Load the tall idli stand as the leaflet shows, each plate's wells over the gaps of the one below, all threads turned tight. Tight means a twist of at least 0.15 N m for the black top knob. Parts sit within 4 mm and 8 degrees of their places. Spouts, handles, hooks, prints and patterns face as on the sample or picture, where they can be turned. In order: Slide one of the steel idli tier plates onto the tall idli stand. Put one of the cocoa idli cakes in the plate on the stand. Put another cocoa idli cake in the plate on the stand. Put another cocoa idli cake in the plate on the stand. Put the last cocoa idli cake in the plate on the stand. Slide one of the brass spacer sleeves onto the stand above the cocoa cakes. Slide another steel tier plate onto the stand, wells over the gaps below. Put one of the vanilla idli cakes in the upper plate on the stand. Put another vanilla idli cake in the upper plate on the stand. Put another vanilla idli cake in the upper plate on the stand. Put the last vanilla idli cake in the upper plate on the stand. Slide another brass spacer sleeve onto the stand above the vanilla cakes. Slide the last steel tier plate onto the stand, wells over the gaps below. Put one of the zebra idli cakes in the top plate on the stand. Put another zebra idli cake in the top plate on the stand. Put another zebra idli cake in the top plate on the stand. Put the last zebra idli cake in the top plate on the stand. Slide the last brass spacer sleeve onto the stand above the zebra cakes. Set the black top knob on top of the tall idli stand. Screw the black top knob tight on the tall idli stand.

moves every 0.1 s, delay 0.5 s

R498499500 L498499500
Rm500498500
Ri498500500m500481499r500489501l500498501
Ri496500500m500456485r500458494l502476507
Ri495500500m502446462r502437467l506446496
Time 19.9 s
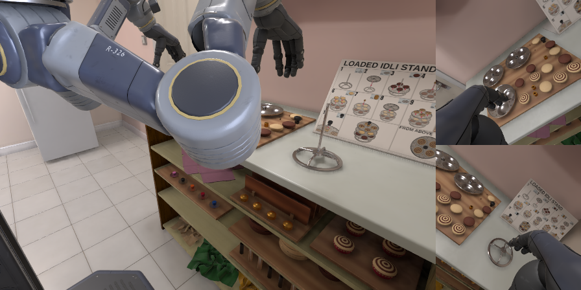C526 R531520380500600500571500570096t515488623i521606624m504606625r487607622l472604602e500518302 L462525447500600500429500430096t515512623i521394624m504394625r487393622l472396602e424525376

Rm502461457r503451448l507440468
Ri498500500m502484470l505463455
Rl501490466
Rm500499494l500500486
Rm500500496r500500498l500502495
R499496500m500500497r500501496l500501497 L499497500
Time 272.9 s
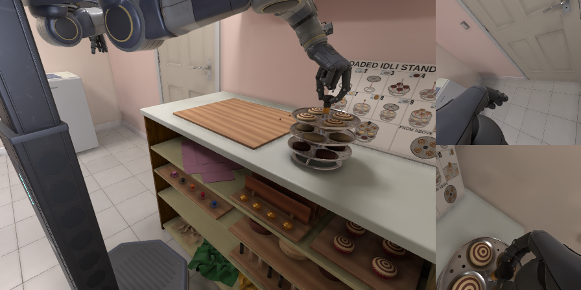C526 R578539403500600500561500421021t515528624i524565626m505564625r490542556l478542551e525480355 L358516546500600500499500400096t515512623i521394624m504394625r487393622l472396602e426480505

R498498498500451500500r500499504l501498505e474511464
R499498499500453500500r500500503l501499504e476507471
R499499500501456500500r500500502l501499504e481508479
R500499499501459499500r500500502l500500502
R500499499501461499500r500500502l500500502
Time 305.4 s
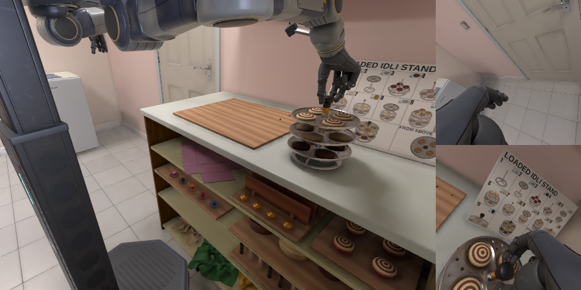C526 R578540403500600500583500556034t515522625i524571625m507572625r490540565l478540558e506488328 L358516546500600500499500400096t515512623i521394624m504394625r487393622l472396602e426480505

R498499500500488499500
hold
R498499499499499500500
hold
hold
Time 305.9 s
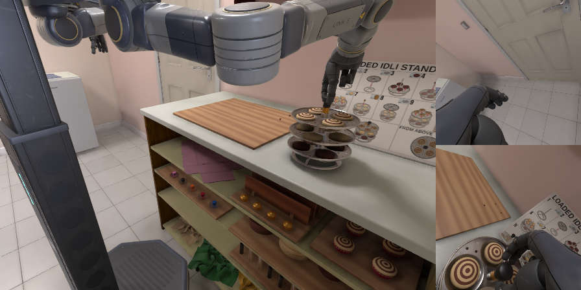C526 R578539403499600501528500596034t515522625i524571625m507572625r490540566l479539560e512503334 L358516546500600500499500400096t515512623i521394624m504394625r487393622l472396602e426480505

Rt500506500i500496500m500495500
R499500500
R499500499t500506500i500496500m500495500
Rt500500499i500496500m500495500
Ri500496500m500495500
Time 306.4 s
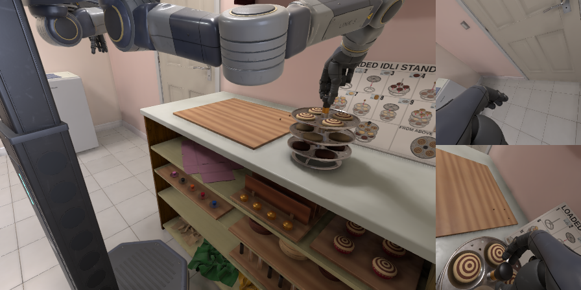C526 R578539403500600500517500599034t515522625i524571625m507572625r490540566l479539560e514504336 L358516546500600500499500400096t515512623i521394624m504394625r487393622l472396602e426480505

Rt500507499i499498500m500497499
Rt502521494i498494498m499493496r500501498l500500498
R499500499500501500500t503533488i498488496m499488494r500500497
R499501500500504500500t504534486i498485495m499485493r500500497l501500497
R499503501500508500500r500500497
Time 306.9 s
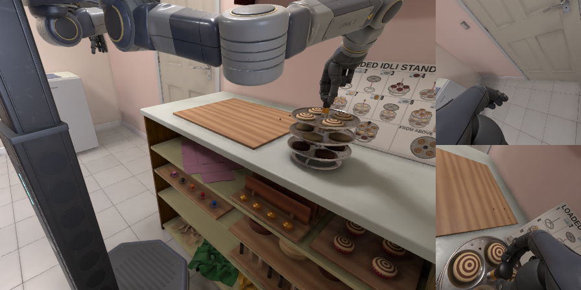C526 R578539403500600500517500599025t515527625i524567625m507566626r490540566l479539560e514504336 L358516546500600500499500400096t515512623i521394624m504394625r487393622l472396602e426480505

R499504501500516500500r500500497l501501497e491498490
R499504500500523500500r500500497e488496487
R500505500500529500500r500500497l500500498e487493486
R500505500500532500500t508532487m499484493r500501497l500500498e488488487
R500504500500534500500
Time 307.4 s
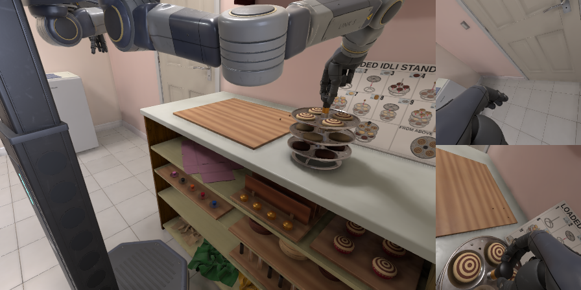C526 R578539403500600500519500598021t515530624i524566625m506565625r490540563l479539558e514504335 L358516546500600500499500400096t515512623i521394624m504394625r487393622l472396602e426480505

R501505500500534500500t511532486r500501498l500501498
R501504499500531500500
R501504499500527500500
R501504499500520500500t513532487r499501499l500501499
R501504498500513500500e502492502
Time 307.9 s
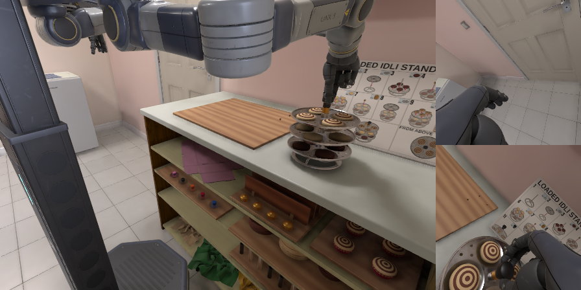C526 R578540403500600500559500581020t510530624i524564625m506566625r490540559l479539554e508500329 L357517546500600500499500400096t515512623i521394624m504394625r487393622l472396602e426480505

R501504498500507500500t515533487r500501499l500501499
hold
hold
R500504498499503501500t516533486i497487495r499501500
R500504498499505501500
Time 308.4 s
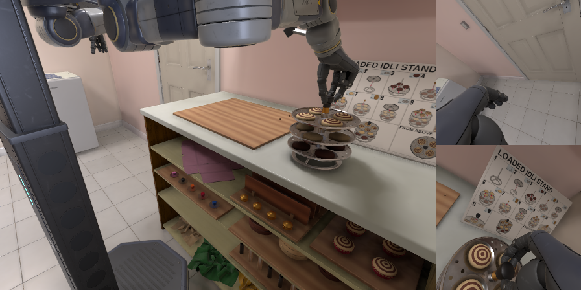C526 R578540403500600501591499541019t509530623i524563625m505565625r490541557l478541552e507492328 L357517546500600500499500400096t515512623i521394624m504394625r487393622l472396602e426480505

R500504498500509500500
R500504498500513500500t517533486
R500504498499517501500
R500504498499520501500
R500504498500522500500e510492511
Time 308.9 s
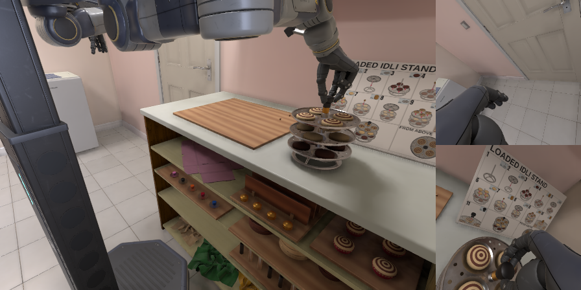C526 R578540403500600501594499535019t509530623i524564625m505565625r490542556l478542551e507490329 L357516546500600500499500400096t515512623i521394624m504394625r487393622l472396602e426480505

R500504499500522500500e512492514
R500504499500519500500t517533486i497485495e511495513
R500504498500515501500
R499504498500511501500
R499504499499507500500
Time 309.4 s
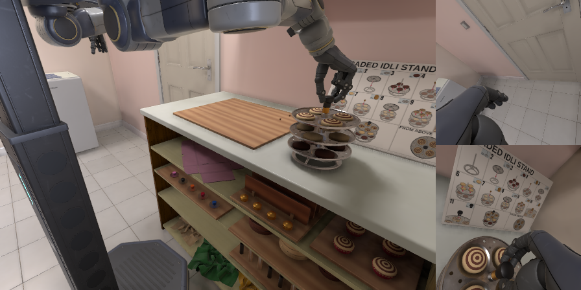C526 R578540403500600500599500512019t511530623i524564624m505565624r489543556l478542551e510488332 L357516546500600500499500400096t515512623i521394624m504394625r487393622l472396602e426480505

R499504499499504500500
hold
Rt517533485i497484494
hold
R499505499500502501500
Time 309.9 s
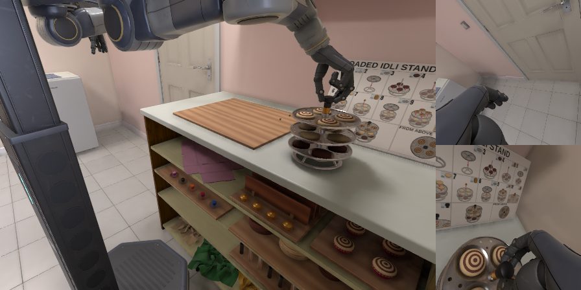C526 R578540403500600501599500483020t512530624i524565625m505565624r489543556l478542551e515485337 L358516546500600500499500400096t515512623i521394624m504394625r487393622l472396602e426480505

R499506499500504501500
R499506499500507501500
R499507499500512501500
R499507499500516501500
R499507499500518501500t518533486i496483494
R499507499500518501500e511498517
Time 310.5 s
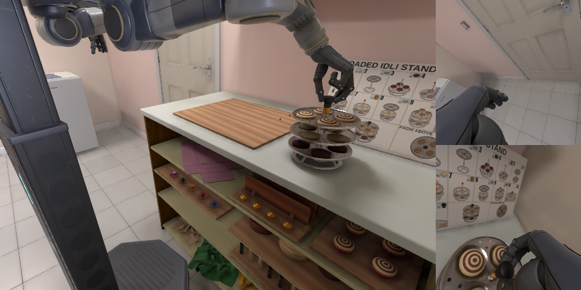C526 R578540403501600500598499481019t512530624i525565625m505565624r489543556l478542551e515485338 L358516546500600500499500400096t515512623i521394624m504394625r487393622l472396602e426480505

R499507499500514501500
R499507499499510501500
R499507499499506501500
hold
hold
